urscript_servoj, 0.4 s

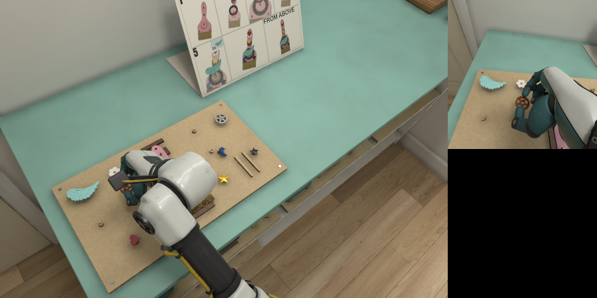R joints 37 0 92 2 -78 39, 647 -207 53, 23 41 -89, 87 -49 0, 11, tips 18 28 107, 18 64 108, 7 44 67, -10 42 59, -21 41 54. Torso joints 272. Base. Camera 343 -71 670, 29 -48 -83, -76 -64 10
servoj([0.6425, 0.0053, 1.6089, 0.0362, -1.3697, 0.6779])
rq_move(226)
set_thumb([0.018, 0.028, 0.107])
set_index([0.018, 0.064, 0.108])
set_middle([0.007, 0.044, 0.067])
set_ring([-0.010, 0.042, 0.059])
set_little([-0.021, 0.041, 0.054])
set_torso([0.272])
set_base([0.000, 0.000, 0.0000])

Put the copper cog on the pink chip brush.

servoj([0.6140, 0.1093, 1.5913, -0.0716, -1.3453, 0.9340])
rq_move(234)
set_thumb([0.017, 0.029, 0.106])
set_index([0.018, 0.060, 0.107])
set_little([-0.021, 0.040, 0.054])
